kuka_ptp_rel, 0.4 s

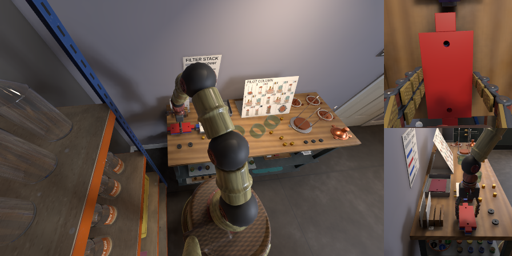R joints -4 37 19 91 0 33 107, 638 46 42, -1 0 -100, -98 22 1, 81. Torso joints 266. Base. Camera 47 168 925, 52 -19 -83, -34 -94 0

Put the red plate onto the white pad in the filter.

PTP_REL {A1 -0.02, A2 -3.56, A3 -1.07, A4 1.30, A5 -0.01, A6 3.29, A7 0.03}
GRIP(73.7)
